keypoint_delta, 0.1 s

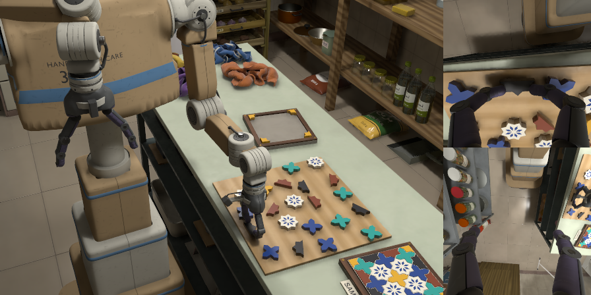R -248 604 843, 0 100 0, 91 0 41, 126, tips 0 -74 146, 0 74 147. L 84 1026 1055, 0 100 0, -34 0 94, 36, tips 0 27 130, 0 -26 131. Base. Camera 1843, 0 58 82, 100 0 0

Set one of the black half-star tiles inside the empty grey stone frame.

R500500500 L500497500506499484495499514t500496499i500505498 B500500500
